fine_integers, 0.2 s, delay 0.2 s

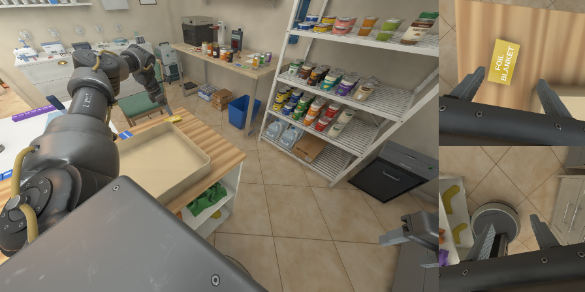R 404 -273 140, 2 0 -100, 1 -100 0, 60. L 549 689 98, 24 -12 -96, -39 -92 1, 86. Base. Head 34 46. Camera 117 46 547, 58 39 -72, 56 -83 0
40409,-27314,14027,31373,87,251,5987,54906,68857,9808,29874,-6069,3977,8627,0,0,0,5933,8038

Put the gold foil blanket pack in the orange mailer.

40428,-27352,14000,31378,88,230,5987,55123,70779,4423,29981,-6397,3888,8627,-1,0,3,5930,8038
